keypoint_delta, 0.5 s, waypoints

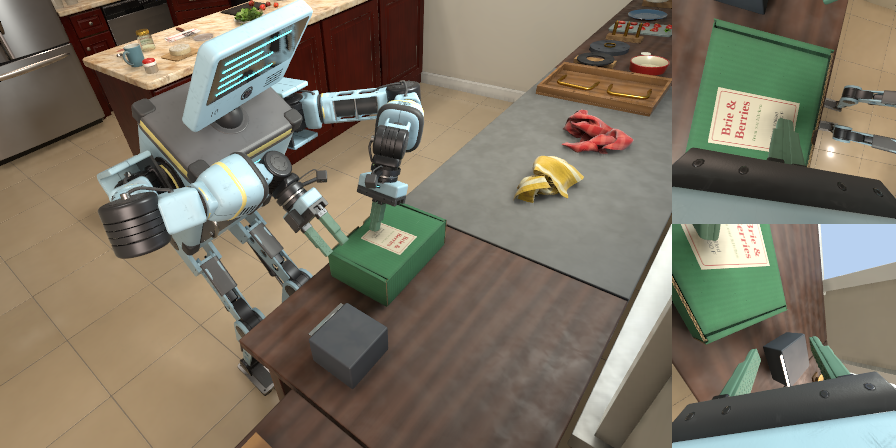R -70 642 708, 59 65 -49, 50 -76 -41, 70. L 26 702 832, -23 93 -29, -76 1 65, 0. Base. Camera 803, -6 64 77, 99 10 0

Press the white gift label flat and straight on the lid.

R500500500500500500500500500 L499506501499499501499499501 B500500500
